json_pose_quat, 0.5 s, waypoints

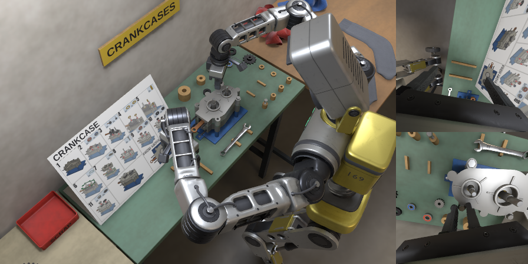R 473 -127 127, 0 0 -100, -23 97 0, 20. L 407 247 192, 0 0 -100, 98 -19 0, 110. Base. Camera 40 769 1282, 28 -48 -83, -87 -50 0
{"right": {"position": [0.473, -0.127, 0.127], "rotation": [0.001, 0.117, -0.993, -0.001], "gripper": 0.020}, "left": {"position": [0.407, 0.247, 0.192], "rotation": [0.001, 0.772, 0.635, 0.000], "gripper": 0.110}, "base": [0.000, 0.000, 0.000]}

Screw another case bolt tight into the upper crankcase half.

{"right": {"position": [0.473, -0.127, 0.128], "gripper": 0.007}}
